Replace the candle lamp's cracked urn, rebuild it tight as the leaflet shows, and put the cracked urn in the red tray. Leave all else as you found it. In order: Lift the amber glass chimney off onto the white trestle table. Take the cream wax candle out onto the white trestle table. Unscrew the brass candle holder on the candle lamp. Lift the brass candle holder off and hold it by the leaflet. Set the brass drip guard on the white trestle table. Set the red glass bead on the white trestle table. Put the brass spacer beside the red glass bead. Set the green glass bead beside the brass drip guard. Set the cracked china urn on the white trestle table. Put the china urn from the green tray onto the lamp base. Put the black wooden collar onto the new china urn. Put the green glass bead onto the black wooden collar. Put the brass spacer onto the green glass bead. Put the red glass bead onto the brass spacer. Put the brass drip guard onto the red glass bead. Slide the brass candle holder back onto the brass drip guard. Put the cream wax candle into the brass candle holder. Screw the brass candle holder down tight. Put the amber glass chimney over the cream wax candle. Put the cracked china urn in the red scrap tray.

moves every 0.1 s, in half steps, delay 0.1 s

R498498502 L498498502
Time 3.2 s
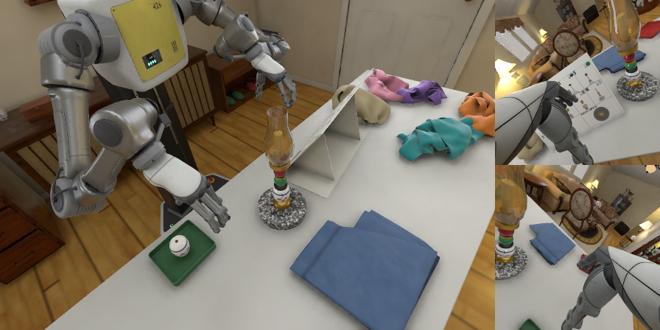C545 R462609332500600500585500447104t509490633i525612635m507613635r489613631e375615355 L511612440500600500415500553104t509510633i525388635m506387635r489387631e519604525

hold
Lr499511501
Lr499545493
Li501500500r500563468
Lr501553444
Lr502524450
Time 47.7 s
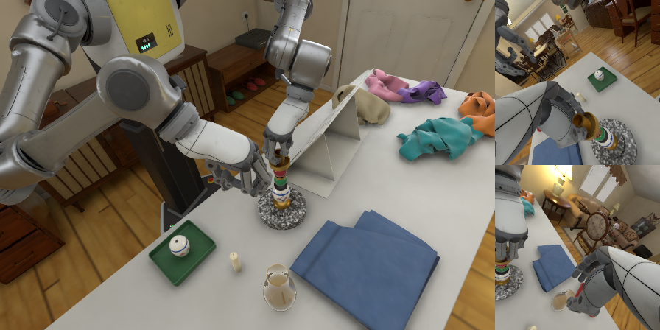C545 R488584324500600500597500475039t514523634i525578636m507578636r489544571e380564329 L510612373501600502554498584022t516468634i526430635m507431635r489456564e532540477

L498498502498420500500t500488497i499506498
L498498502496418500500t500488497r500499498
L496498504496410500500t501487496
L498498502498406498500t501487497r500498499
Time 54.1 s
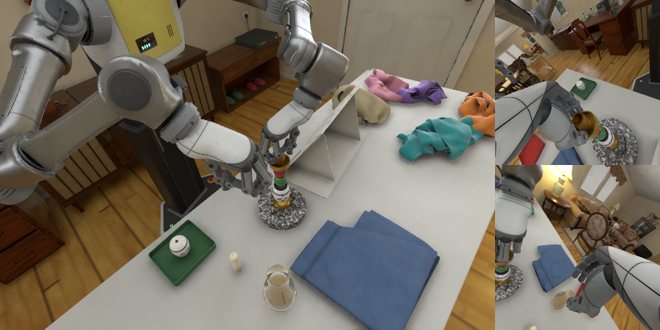C545 R488584324500600500597500475039t514523634i525578636m507578636r489544571e380564329 L510612372500600499596500529032t515474634i526425635m507425635r489457571e521547462

L496496506502520500500i500505500m500505500
L498498506502506500500t500497500i500504500m500504500
L500498506t500498500i500501500m500501500
Lt500493499i499502499m500502499r500500498
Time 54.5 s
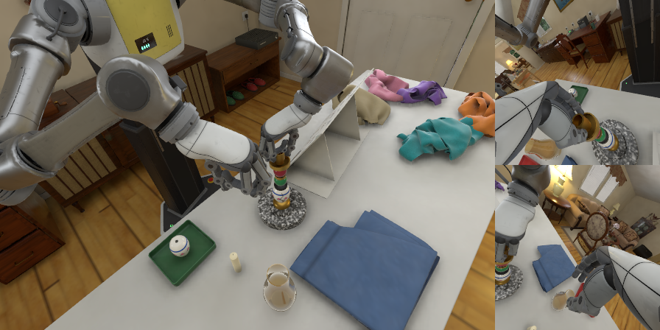C545 R488584324500600500597500475039t514523634i525578636m507578636r489544571e380564329 L510612373500600500598500520025t515471634i526430636m507430635r489457571e519546458

Lt501489497i499505498m500504498r500500497
L498498504500490500500t501488496i499506498m500505497r500500497
L498496504498476500500t501487497i499508499m500507498r500500497
L500496504498444498500t501487497m500505499r500500497e540498555
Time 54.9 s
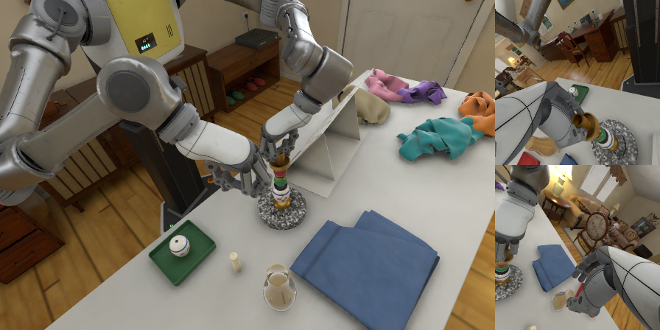C545 R488584324500600500597500475039t514523634i525578636m507578636r489544571e380564329 L510612372500600500596500529022t515469634i525431635m507431634r489457568e521547461

L500498504500410498500t500492498i500505499m500503500r500500497
L500498504498404500500t500491498i499505498r500499497
L500498504498412500500t500489497i499506498m500504499r500499497e536474561
L500498504498418500500t501487497m500505498r500499497
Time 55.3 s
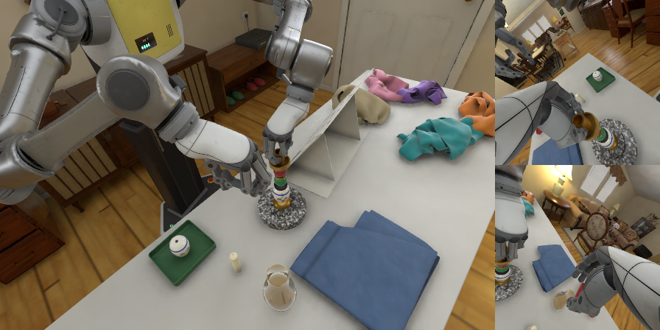C545 R488584324500600500597500475039t514523634i525578636m507578636r489544571e380564329 L510612373501600502558498582022t515469634i526431635m507432635r489456564e531542477

L498498504498420500500t501487496i499507498e513512535
L496498504496418500500t500487496r500499498
L496498504496410500500t500487496
L498498502498398500500t500487496r500498499
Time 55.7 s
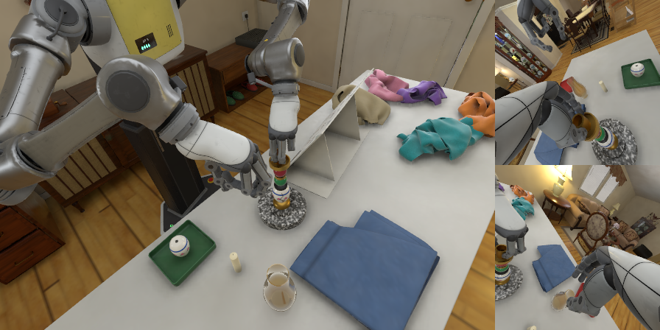C545 R488584324500600500597500475039t514523634i525578636m507578636r489544571e380564329 L510612373500600501498499600021t515469634i526431635m507432635r489455561e533549483

L496498502498392498500t500487497
L496498500498390498500t500487497e458552447
L498498500500390498500t500487497
L498496500502390498500t500488497i499506499
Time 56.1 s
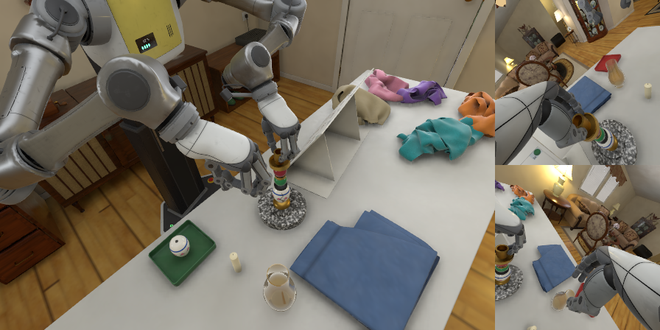C545 R488584324500600500597500475039t514523634i525578636m507578636r489544571e380564329 L510612373498600500425499566021t515469634i526431635m507432635r489453560e524561474

L498496500502412496500t500494498i499502499m500502499
L498498502502446496500t500499500i500499500m500499500e466498449
Lt500501500
L500498504502508498500i500499500
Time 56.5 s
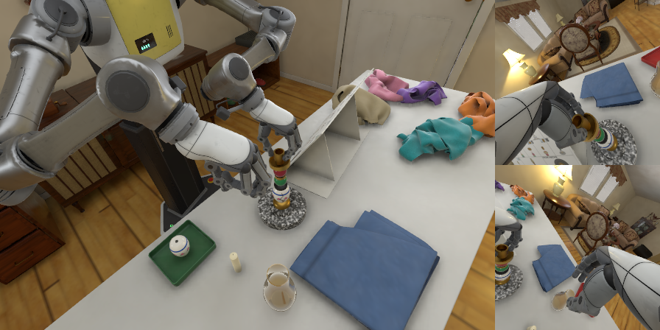C545 R488584324500600500597500475039t514523634i525578636m507578636r489544571e380564329 L509611373499600500404499528024t515470634i526431635m507430635r489453560e517564465

L500498504500544498500t500501500i500499500m500499500e528482528
L500498504500582500500t500501500i500498500
L500498504500604500500t499504500i500495500m500496500e555468570
L500498504500610500500t499504500
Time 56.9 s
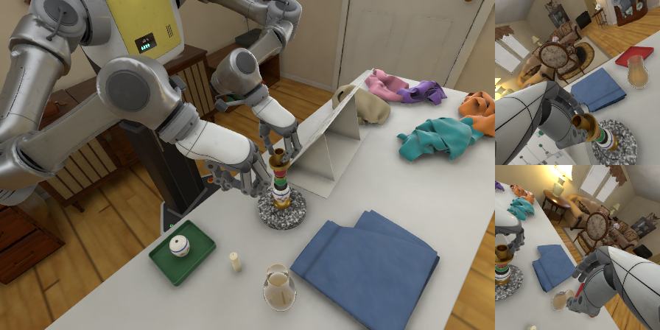C545 R488584324500600500597500475039t514523634i525578636m507578636r489544571e380564329 L509612372500600501431500573028t515473634i526428635m507428635r489453560e526558474

L500496504500610502500t500502500m500496500r500501502e542450553
L502496504500610504500i500498500r500502505
L502496504498602504500r500501506
L502496502496588504500r500501506
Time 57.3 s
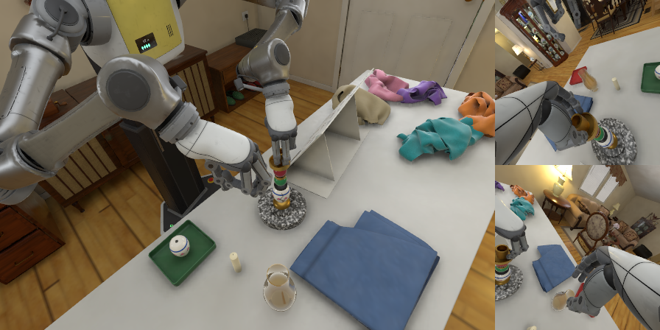C545 R488584324500600500597500475039t514523634i525578636m507578636r489544571e380564329 L509612373501600502497498600034t514475634i526425635m507425635r489455564e532549481

L502496502498578502500r500501505
L504494502500576502500r500502504
L500494500500578502500e477534462
L498496502500582502500e465564453
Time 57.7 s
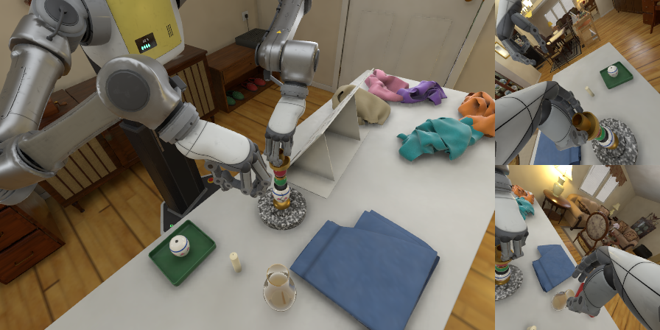C545 R488584324500600500597500475039t514523634i525578636m507578636r489544571e380564329 L510612372501600501554499584034t514475634i526424635m507424635r489457570e533538478

L500498506502592502500r500500501
L498496504502598502500t500499500i500501500m500501500
L492496501500574502500t501495500i500504500m500504500
L492496503502540502500m500504500
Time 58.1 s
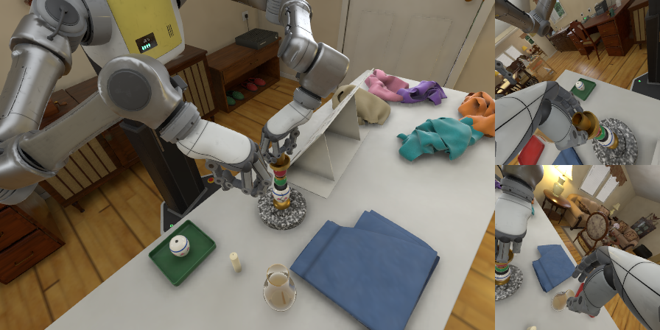C545 R488584324500600500597500475039t514523634i525578636m507578636r489544571e380564329 L510612372500600499595500532033t515474634i526425635m507425635r489457571e523547465

L497496508502508500500t501496500i500504500m500504500
L499498508500480500500t500501500i500504500m500504500
L502498506500440498500t500497499i499500500m500501500e538500551
L500498504502408498500t500493498i499501499m500501499r500500498
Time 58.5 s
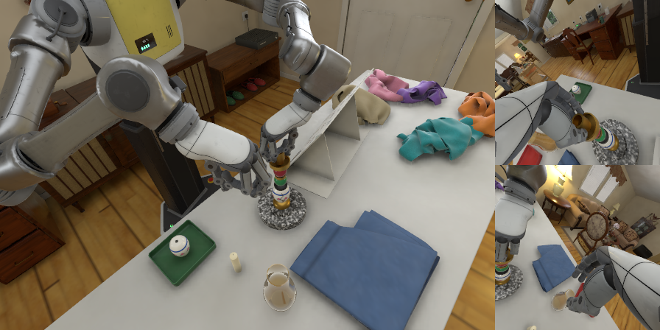C545 R488584324500600500597500475039t514523634i525578636m507578636r489544571e380564329 L510612372501600500590499543025t515471634i526429635m507430635r489457571e524547466

L500498504500404500500t501488497i499504499m500504498r500500497e547480576
L498498504496412502500t501487497i499506499m500505498r500500497
L496498504496416500500t501488497r500500497e523494546
L496498504498416500500t501488497i499506498m500505498r500500497
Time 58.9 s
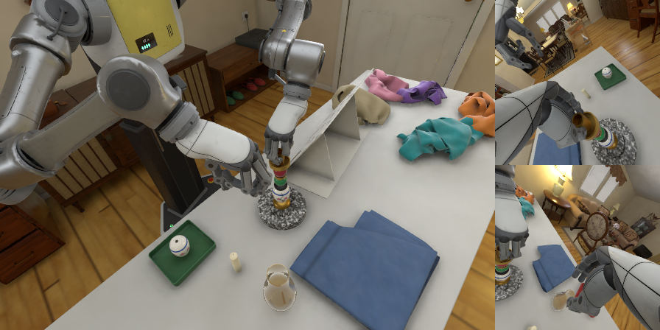C545 R488584324500600500597500475039t514523634i525578636m507578636r489544571e380564329 L510612373501600502542498591022t516468633i525429635m507430634r489457568e533542480

L496498502498416500500t501488497i499507498r500500497
L496498502496408500500t500488497r500499497
L496498502496396500500t500488497i499506499r500499497
L496498500498390498500t501487497r500499497
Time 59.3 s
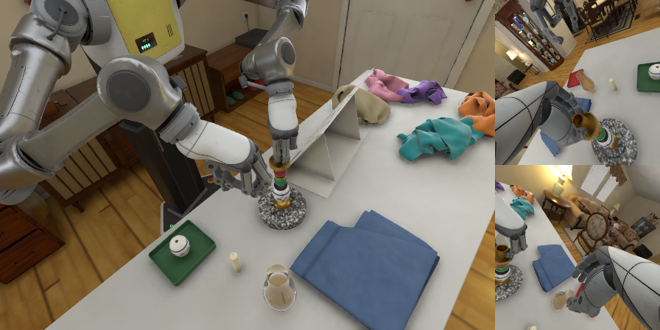C545 R488584324500600500597500475039t514523634i525578636m507578636r489544571e380564329 L510612373499600501474499596022t516468634i525429635m507431634r489456564e531554482

L496498500498390498500t500488497r500499497
L496498500498390498500t501487497m500505499
L498498500500392498500t500489497i499505499m500504499r500499499e438532417
L498498500502418496500t500495499i500502500m500501500e453504430
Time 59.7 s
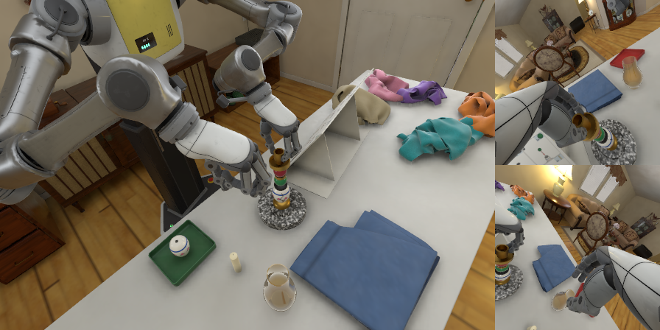C545 R488584324500600500597500475039t514523634i525578636m507578636r489544571e380564329 L509611373498600499416499555022t515468634i525430635m507431635r489455561e523563473

L498498500502454496500t500500499i500499500m500499500r500501501e475482452
L500498502502486498500t500501500
L500496502500514498500i500498500m500499500
L500498504500552500500m500499499
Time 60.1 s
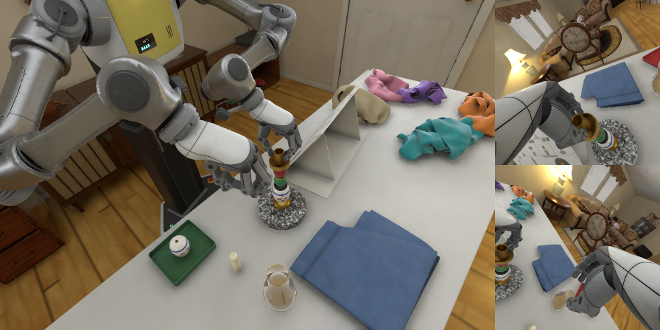C545 R488584324500600500597500475039t514523634i525578636m507578636r489544571e380564329 L509611373500600500405500530025t515471634i525429635m507430635r489456562e517562464

L500498504500588500500t500501500i500497500m500497500
L500498504500606500500t500503500i500496500m500496500
L500496504500610500500i500497500m500497500
L500496504498610502500r500500502
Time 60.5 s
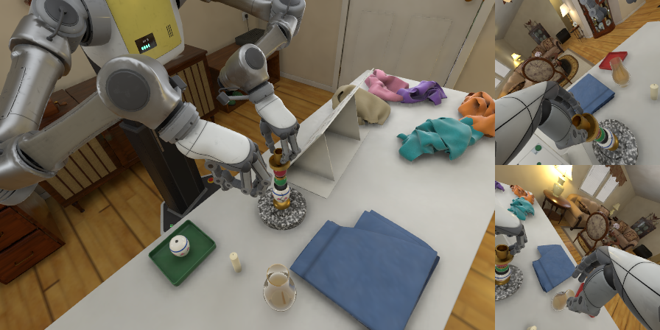C545 R488584324500600500597500475039t514523634i525578636m507578636r489544571e380564329 L509612373501600502452499588032t515473634i525425635m507426635r489456562e529556478

L500498504498608504500t500501500m500499500r500501505e532434530
L502496504498598504500t500501500r500501506
L504494502498584502500m500499501r500500506
L502496502500578502500r500500504e496454474
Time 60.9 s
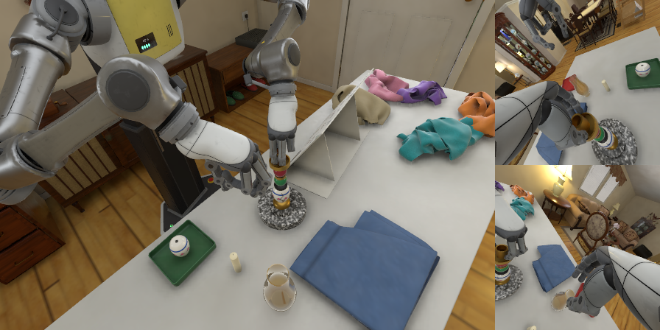C545 R488584324500600500597500475039t514523634i525578636m507578636r489544571e380564329 L509612373501600501524499597033t515474634i525425635m507425635r489457568e533541481

L502494502500576502500r500500503
L498494502500578502500e477526460
L498496502500582502500
L498498502502594502500
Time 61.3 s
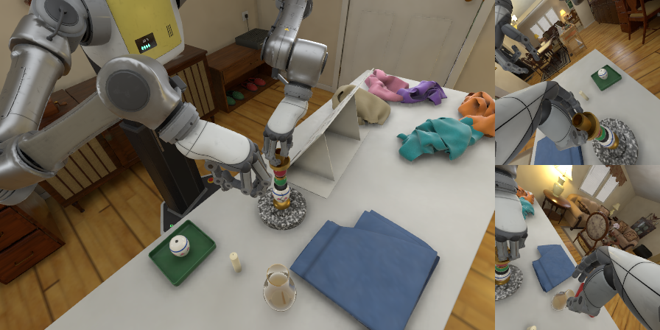C545 R488584324500600500597500475039t514523634i525578636m507578636r489544571e380564329 L510612373502600500574499567034t514474634i525424635m507424635r489457571e529543473

L496496502502594502500t500498500i500503500m500503500
L492496503502568502500t501496500i500505500m500505500
L492496503502534502500t501496500i500505500m500505500
L498496506502502500500t501496500i500504500m500505500
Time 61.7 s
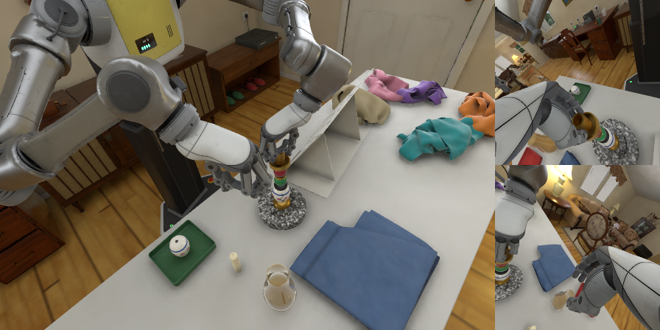C545 R488584324500600500597500475039t514523634i525578636m507578636r489544571e380564329 L510612372500600499597500524028t515472634i525428635m507428635r489457571e521546461

L499498508502472500500t500501500i500501500m500501500e515496519
L502498506500434498500t500495499i500503499m500502499r500500499e544490561
L502498504500408498500t501490497i499505498m500504498r500500497
L500498506498408500500t501487497i499507498m500506498
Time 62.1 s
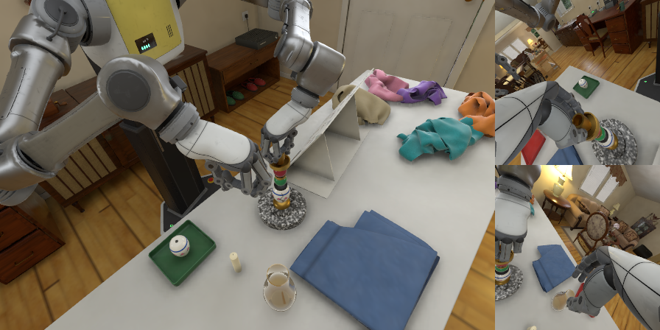C545 R488584324500600500597500475039t514523634i525578636m507578636r489544571e380564329 L510612373502600502579498562023t515469634i526430635m507430635r489457570e528543471

L498496504496416502500t500489497r500500497
L498498504498420502500t500489497i499508498m499506498r500500497
L496498504498422502500t500489497r500500497e512508529
L496498504498424500500t500489497r500499497
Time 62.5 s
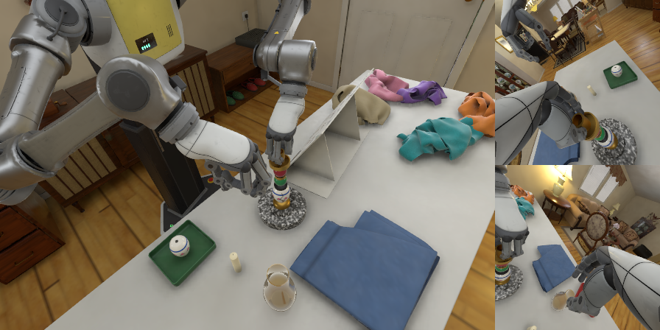C545 R488584324500600500597500475039t514523634i525578636m507578636r489544571e380564329 L510611373500600502535498594022t515469633i526430635m507431635r489457566e533538479

L496498504498414500500t500488497m500505498r500499497
L496498502496400498500t500488497r500499497
L496496502496392498500t500488497r500499497
L496496502498390498500t500488497
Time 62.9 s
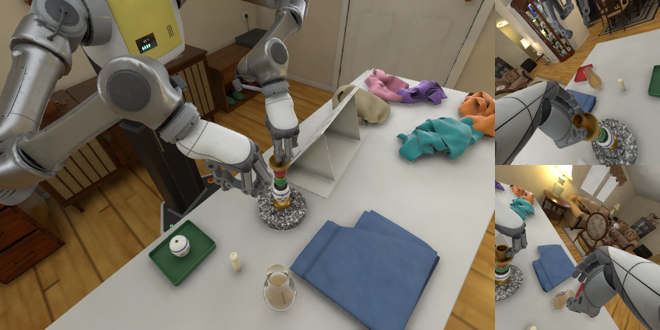C545 R488584324500600500597500475039t514523634i525578636m507578636r489544571e380564329 L510611373499600501458499591021t515469634i526431635m506432635r489455562e530553480

L498496500500390498500t500488497r500499498e449542430
L498496500500390498500t500489497r500499499
L498496500500412496500t500494499i499503499m500502499e445522428
R500498504 L498496502502446496500t500499500i500499500m500499500r500501501e466500449
